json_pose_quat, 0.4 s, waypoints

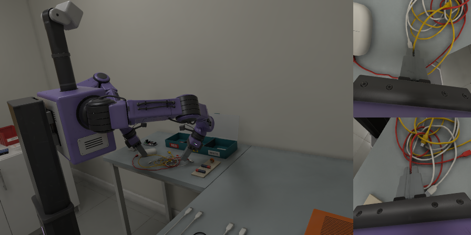R 488 -119 43, -47 37 -80, 62 79 0, 2. L 365 59 64, 37 -16 -91, -39 -92 0, 2. Base. Camera -226 -1012 573, 60 76 -26, 76 -64 -12
{"right": {"position": [0.488, -0.119, 0.043], "rotation": [0.299, -0.309, -0.897, -0.102], "gripper": 0.002}, "left": {"position": [0.365, 0.059, 0.064], "rotation": [0.042, 0.958, -0.197, 0.202], "gripper": 0.002}, "base": [0.000, 0.000, 0.000]}

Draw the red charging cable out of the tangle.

{"right": {"gripper": 0.000}, "left": {"position": [0.364, 0.089, 0.069], "rotation": [0.062, 0.955, -0.212, 0.196], "gripper": 0.000}}
